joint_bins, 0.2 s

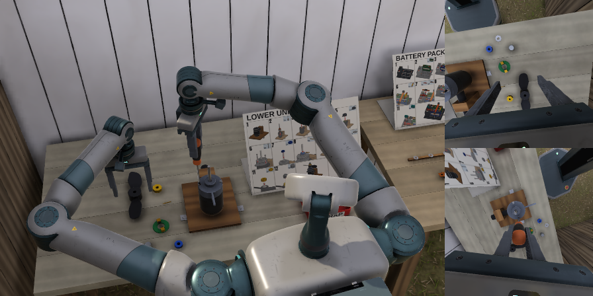R joints 110 -7 -83 68 -73 101 -158, 569 162 1165, 1 0 -100, -83 55 -1, 29. L joints 102 57 -93 102 -82 96 -141, 590 374 1028, 0 0 -100, 9 100 0, 99. Torso joints 685. Camera -557 356 2287, 69 -17 -70, -27 -96 -3

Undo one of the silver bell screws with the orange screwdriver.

128 128 128 128 128 128 127 0 128 128 128 128 128 128 128 196 128
